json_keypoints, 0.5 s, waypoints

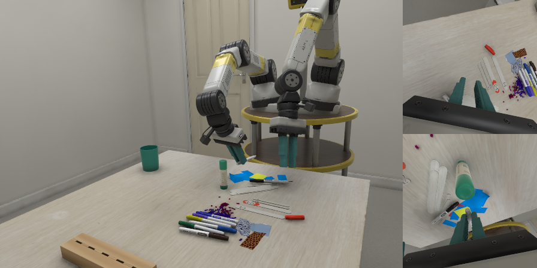R 646 -31 84, -52 13 -85, -24 -97 0, 11. L 675 145 104, 34 11 -94, 79 -58 21, 23. Camera 1534 377 424, -82 -52 -24, -53 85 -5
{"right": {"points": [707.6, -46.9, 185.7, 649.5, -16.1, 84.2, 642.0, -46.0, 84.0]}, "left": {"points": [634.7, 131.0, 216.7, 692.0, 132.1, 109.0, 657.9, 157.4, 99.9]}}

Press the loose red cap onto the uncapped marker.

{"right": {"points": [707.7, -47.1, 185.5, 648.2, -21.5, 84.0, 643.4, -40.9, 83.9]}, "left": {"points": [716.0, 151.3, 196.9, 760.7, 179.4, 87.0, 718.0, 182.1, 79.0]}}
